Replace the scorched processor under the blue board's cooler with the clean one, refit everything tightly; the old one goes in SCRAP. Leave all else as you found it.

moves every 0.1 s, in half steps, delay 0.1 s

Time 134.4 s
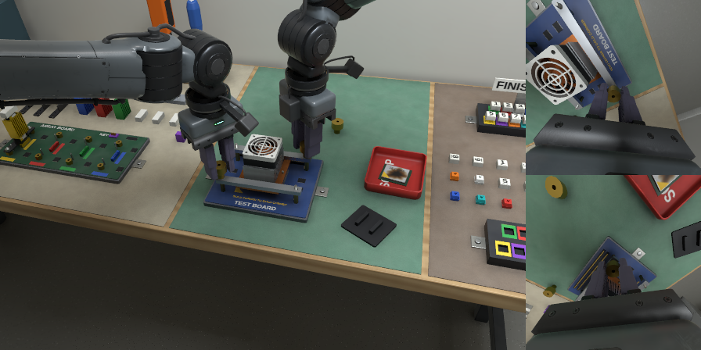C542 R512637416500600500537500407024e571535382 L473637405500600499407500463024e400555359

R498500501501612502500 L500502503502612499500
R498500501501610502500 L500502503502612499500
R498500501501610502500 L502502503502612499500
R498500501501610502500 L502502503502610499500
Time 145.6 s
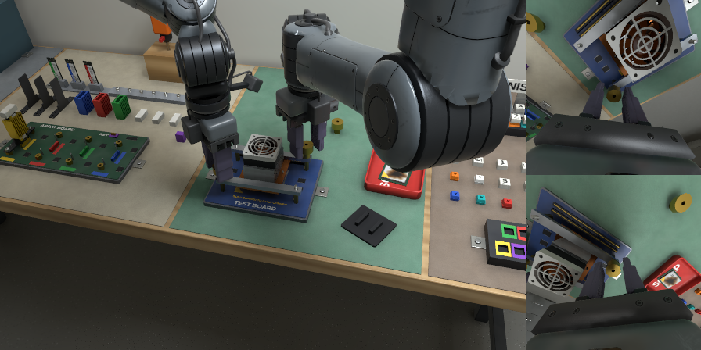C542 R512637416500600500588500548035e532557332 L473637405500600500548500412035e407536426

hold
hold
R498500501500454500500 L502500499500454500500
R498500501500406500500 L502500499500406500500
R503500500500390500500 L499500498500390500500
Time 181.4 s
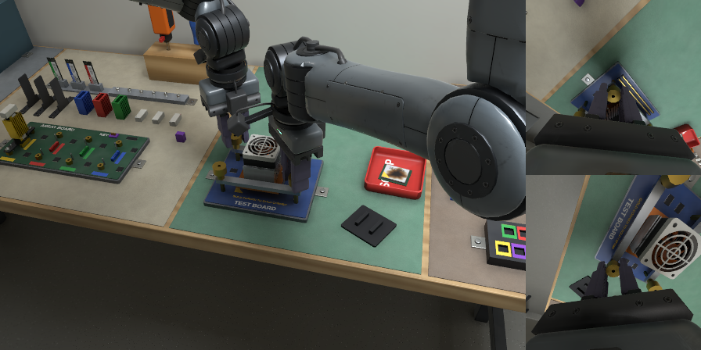C542 R506637395500600500480500598024e540555316 L479637426500600500598500520024e409541421

R500500500500610500500 L502500499500610500500
R498500501500610500500 L502500499500610500500
R498500501500610500500 L500500500500610500500
R498500501500602500500e448496504 L500500500500604500500
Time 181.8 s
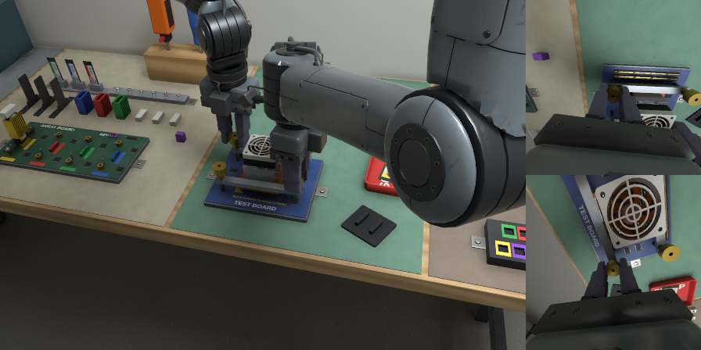C542 R506637395500600500558500582024e529555315 L479637426500600500582500442024e412534429

R498500501500564500500 L500498500500566500500
R498500501499522498500 L501498502500524500500
hold
R498500501500500500500
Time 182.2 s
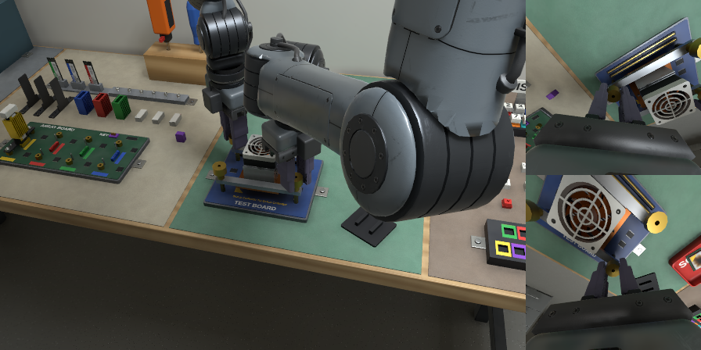C542 R506637395500600500585500553024e525555316 L479637426500600500553500415024e414532432

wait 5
R498500501500500500514 L501496502500500500515
hold
hold
hold
L498500501
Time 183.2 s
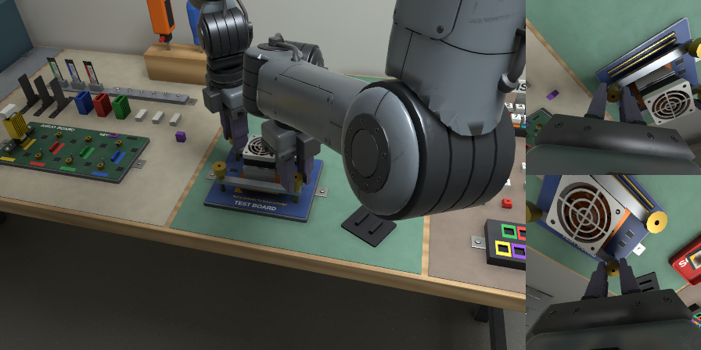C542 R506637395500600500585500553037e525555316 L480637426500600500553500415039e414531432

hold
hold
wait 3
L499502498
hold
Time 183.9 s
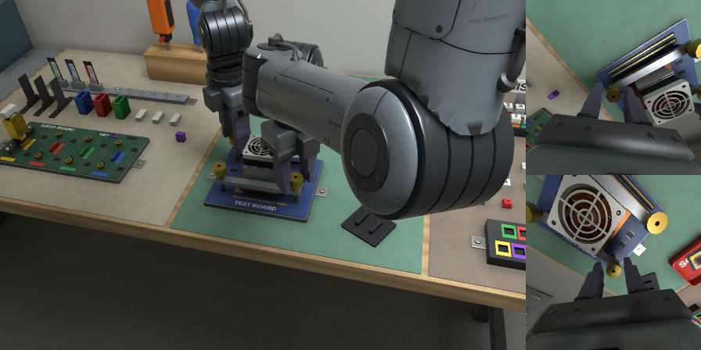C542 R506637395500600500585500553038e525555316 L479637426500600500553500415039e414531432

hold
hold
R500494500 L500494500
R500488500 L500488500
R501480502 L500480500
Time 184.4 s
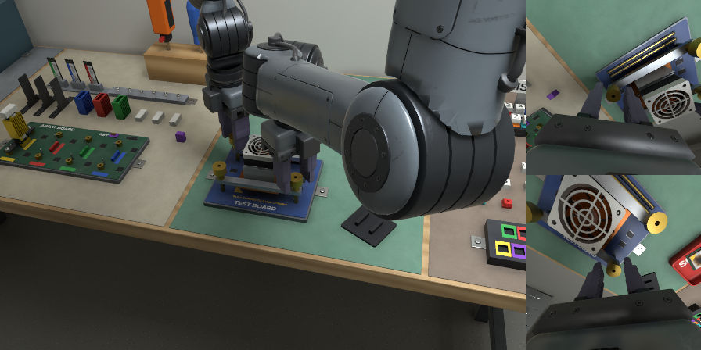C542 R506637395500600500585500553038e526555316 L479636426500600500553500415039e413531432

R502474503500496500500 L499474498500494500500
R510472510500476500500 L491474492500472500500
R520476520500452500500 L480476480500444500500
R529482539500426500500 L469484458500416500500
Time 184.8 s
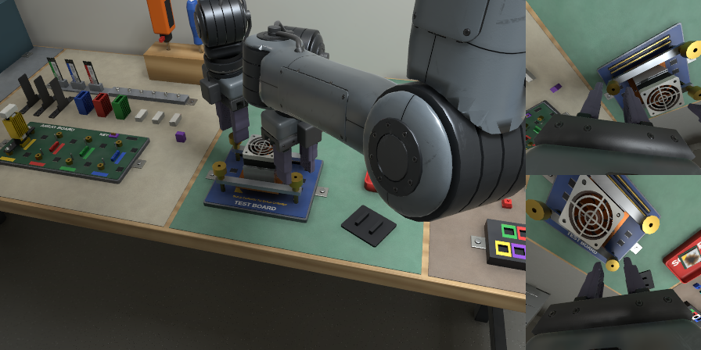C542 R507631397500600500577500563038e534556318 L478631425500600500565500424039e408532431

R531488559500404500500 L468490439500398500500
R522496571500396500500 L478498429498392501500
R508504571500398500500 L493504430500394500500
R499512556501416502500 L501512444500408500500
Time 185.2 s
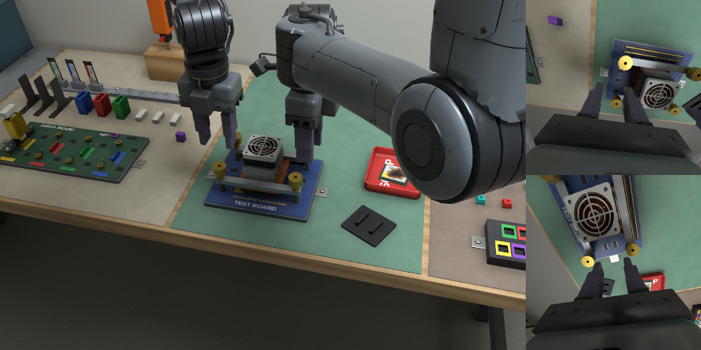C542 R513629410501600500516500599038e536557327 L473629411500600500599500490039e400540420

R493518535500440503500 L505518464500428500500
R495524516500470500500 L505526484500460500500
R498526507 L502528496
R500522500500500500500 L500522500
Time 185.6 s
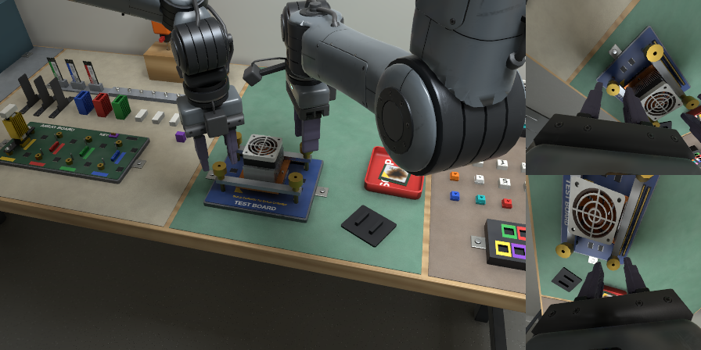C542 R512634417500600500479500598038e534558332 L473634405500600500594500533039e400544414

R500516500 L500516500
R502510499 L500510500500500500500
R500506500501500502463 L500506500500500500462
hold
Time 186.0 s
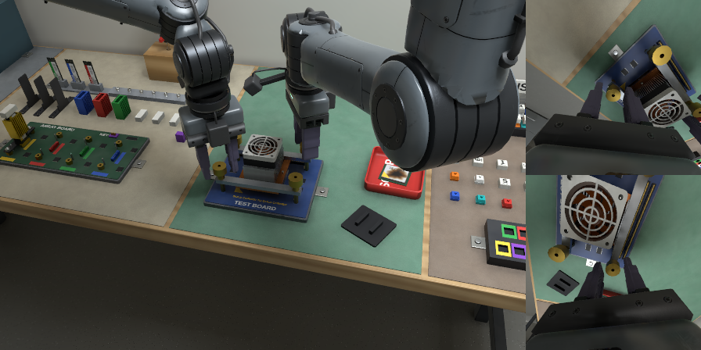C542 R512637417500600500479500598038e533558332 L473637405500600500594500533039e400544414

R500502500500500500500
R500500500
hold
hold
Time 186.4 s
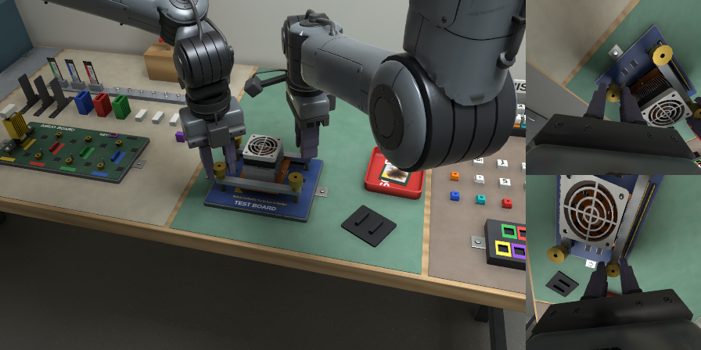C542 R512637416500600500479500598024e533558332 L473637405500600500594500533024e400544414

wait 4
R498498501
hold
hold
R498498501500538500500 L500500500500538500500
R498498501500574500500e484500502 L500500500500574500500
R498498501500590500500 L500500500500588500500
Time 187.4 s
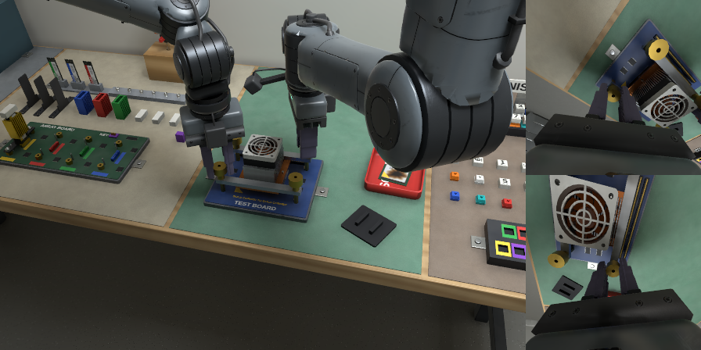C542 R512637416500600500504500600024e531557332 L473637405500600500600500507024e402542417

R500498503500592500500 L500500500500592500500
R500498503502594499500 L501500502500592500500
R501498502502586499500 L501500502500584500500
R500498500500552500500 L500500500500552500500
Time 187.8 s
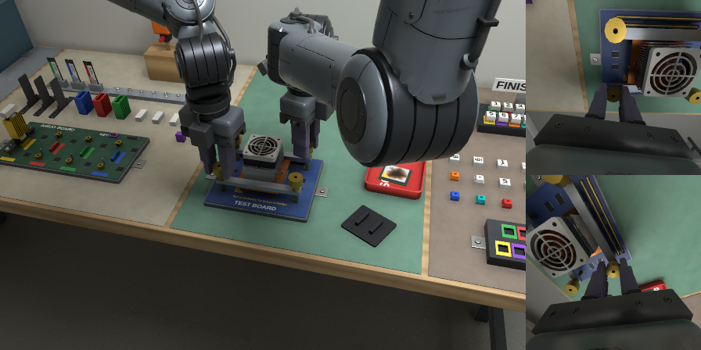C542 R512637417500600500565500576025e524557334 L473637405500600500583500445024e406537425

L499500498500520500500
hold
hold
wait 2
R502498499500530500500 L499500498498532501500
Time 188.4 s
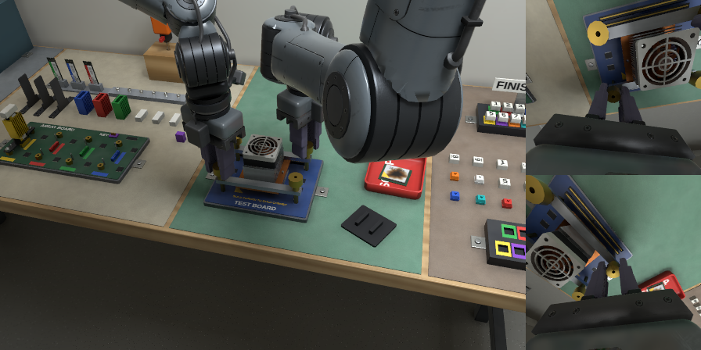C542 R512637417500600500571500570024e523557334 L473637405500600500579500438024e407536426

R502498499500556500500 L499500498498556501500
R500498500500542500500 L500500500500540500500
hold
L500500500500504500500
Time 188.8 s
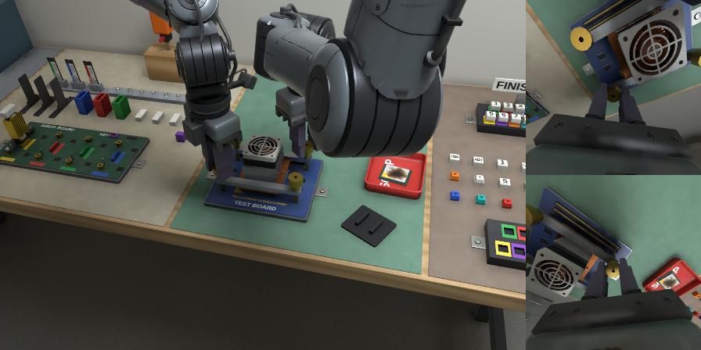C542 R512637417500600500587500549024e519556335 L473637405500600500560500420024e409534429

hold
hold
R500500500500500500515 L500500500500500500514
hold
hold
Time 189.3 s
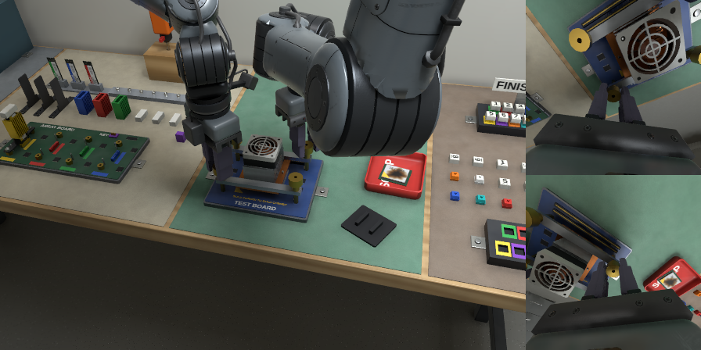C542 R512637417500600500587500549024e519556335 L473637405500600500559500420024e409534429

hold
hold
hold
hold
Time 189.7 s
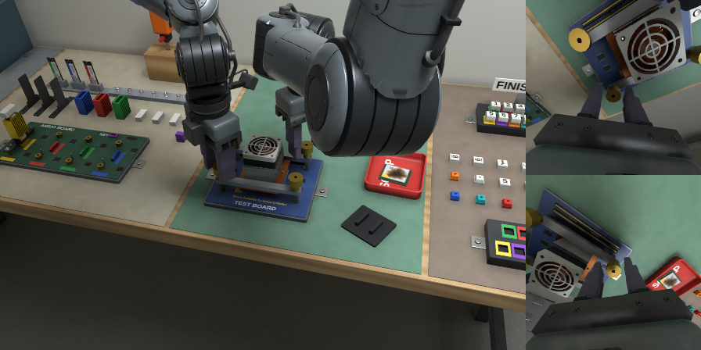C542 R512637417500600500587500549039e519556335 L473637405500600500559500420038e409534429

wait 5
R500496500 L500494500
R500488500e516502498 L500486500
R500480500 L501478502
R502472499500500500540 L498472501500500500540
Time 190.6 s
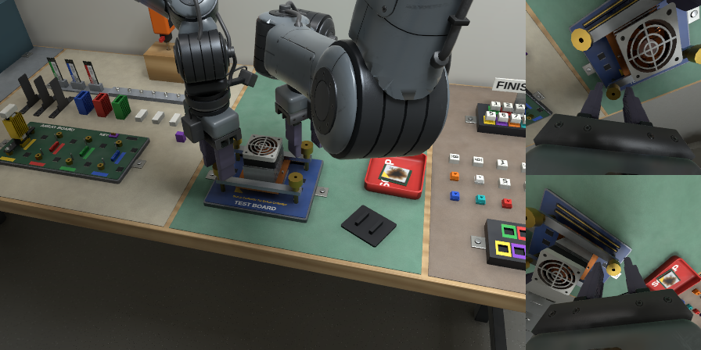C542 R512635417500600500587500549039e522556334 L473635405500600500559500420038e409533430

R510464493500500500540 L489464498500500500540
R520458483500500500540 L475460496500500500540
R533456468500500500540 L454458492500500500540
R545458457498500501540 L436456488500500500540
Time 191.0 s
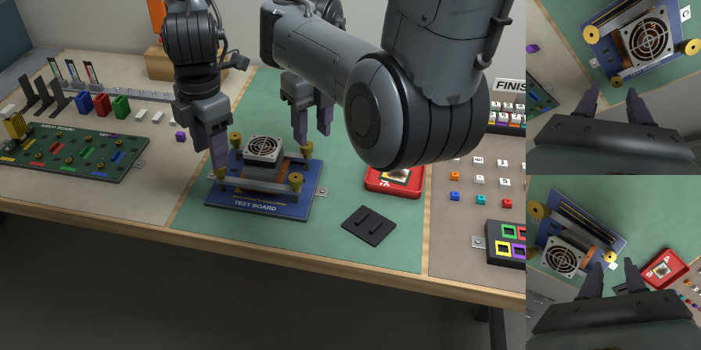C542 R516626413500600501587499549045e531557330 L468626404500600500559500420064e402530432

R551462452498500501540 L430460487500500500531
R553466453499500498534 L432466488
R543476461 L444476489
R530486473 L461486491
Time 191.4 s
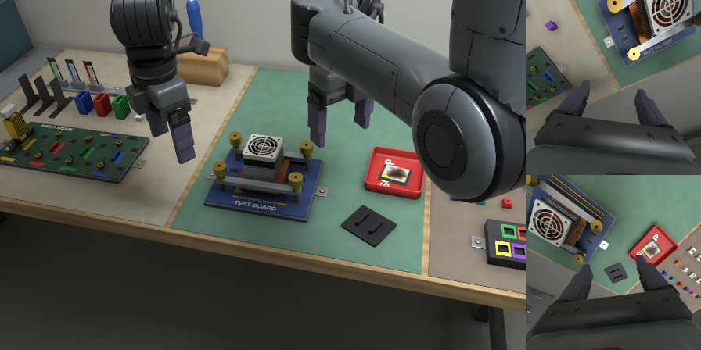C542 R527618403500600500587500549090e542556321 L453618401501600500559500420094e388525431

R516492488 L480494497
L493498500
hold
hold
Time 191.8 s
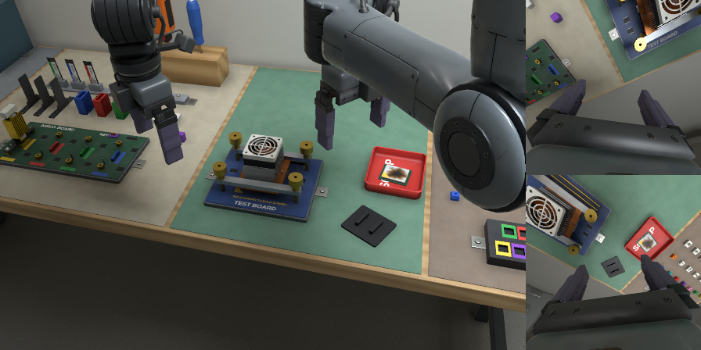C542 R529617401500600500587500549094e544555319 L451617401500600500559500420094e385523431

hold
hold
hold
hold
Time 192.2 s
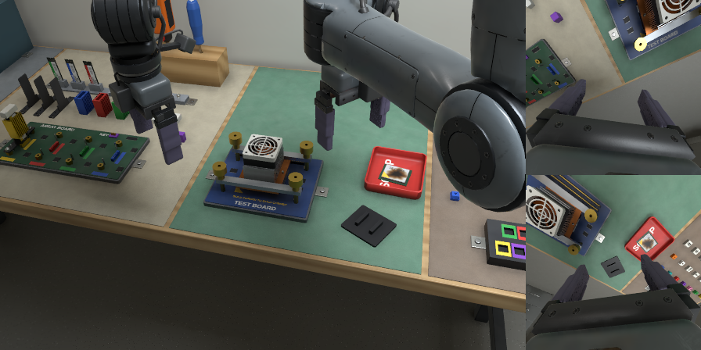C542 R529617401500600500587500549094e544555319 L451617401500600500559500420094e385523431

hold
hold
hold
hold
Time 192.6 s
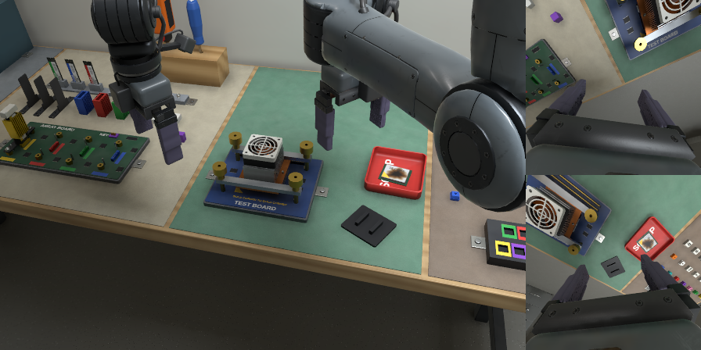C542 R529617401500600500587500549094e544555319 L451617401500600500559500420094e385523431

done
